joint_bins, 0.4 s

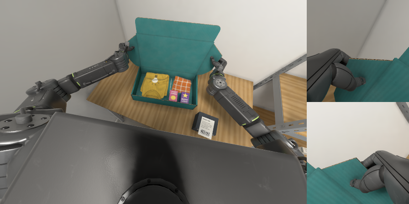R joints 25 44 -45 101 141 48 -4, 630 -239 1065, 87 48 -9, 48 -88 0, 0, tips 13 31 105, 20 41 105, 3 43 104, -11 43 102, -23 47 92. L joints 40 50 -58 106 -9 -60 153, 630 235 1066, 79 -44 -42, -49 -87 0, 0, tips 13 -32 104, 20 -41 104, 5 -44 105, -10 -47 102, -23 -52 92. Torso joints 844. Base. Camera 113 11 1490, 40 7 -91, 18 -98 0

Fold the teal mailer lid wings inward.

125 121 127 134 124 146 122 1 125 106 138 131 139 132 128 132 130 127 132 130 128 131 129 119 118 137 134 120 111 124 0 124 149 137 130 119 132 128 121 130 128 123 130 128 123 129 128 128 128 128
